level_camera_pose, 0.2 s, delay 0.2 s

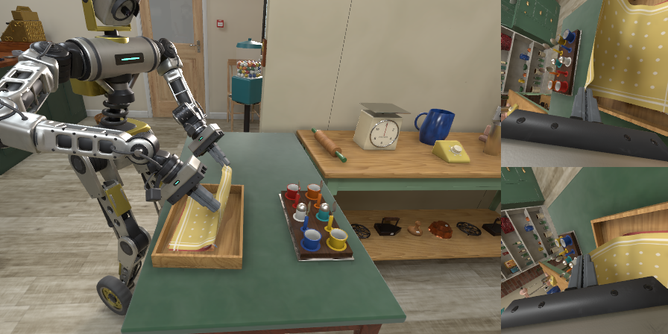R -71 391 540, 73 68 -2, -68 73 2, 1. L -64 398 780, 67 63 -40, -68 74 2, 2. Base. Camera 543, 2 46 89, 100 -4 0
R482598385573568498432573502001 L484600445567563460432574502002 B500500500

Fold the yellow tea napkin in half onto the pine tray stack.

R475600385570571498429570504000 L477602445564566460429571502000
